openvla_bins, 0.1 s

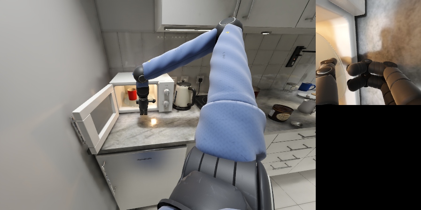R -110 62 838, -7 61 79, 5 79 -61, 50, tips 0 -98 174, 15 -25 119, -15 -25 119. Camera 438, 0 -87 -49

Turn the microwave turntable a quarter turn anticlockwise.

133 125 133 128 132 131 59 128 128 128 128 128 128 128 128 128
